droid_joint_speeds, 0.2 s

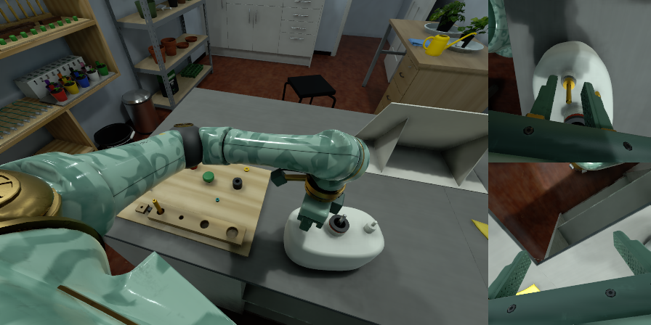R joints 87 78 -90 144 -132 104 -146, 305 -290 189, 0 0 -100, 0 100 0, 110. L joints 68 21 -71 108 113 -132 46, 417 59 151, 1 0 -100, 99 16 1, 33. Torso joints 313. Base. Head 35 47. Camera 141 45 598, 56 39 -74, 57 -82 0

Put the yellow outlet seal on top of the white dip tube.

[0.00, 0.00, 0.00, 0.00, 0.00, 0.00, 0.00, 0.00, 0.26, 0.01, 0.02, 0.09, 0.40, -0.16, 0.25, 0.70, 0.001, 0.000, 0.000, 0.00, 0.00, 0.00]
